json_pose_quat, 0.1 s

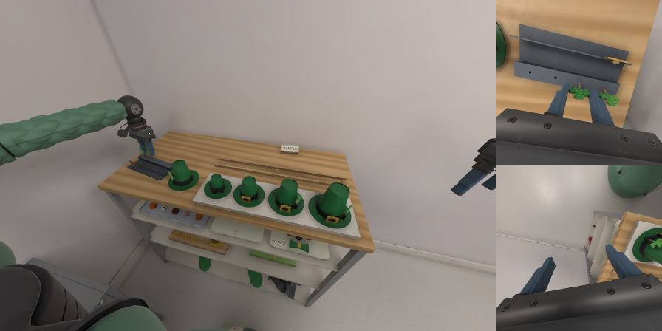R 551 -453 217, 0 0 -100, -42 91 0, 89. L 652 639 67, -6 -1 -100, 18 98 -2, 36. Base. Head 14 39. Camera 141 22 518, 75 19 -64, 25 -97 0
{"right": {"position": [0.551, -0.453, 0.217], "rotation": [0.001, 0.216, -0.976, 0.000], "gripper": 0.089}, "left": {"position": [0.652, 0.639, 0.067], "rotation": [0.030, -0.090, -0.995, 0.007], "gripper": 0.036}, "base": [0.000, 0.000, 0.000], "head": [0.249, 0.687]}

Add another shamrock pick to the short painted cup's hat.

{"left": {"gripper": 0.032}, "head": [0.251, 0.688]}
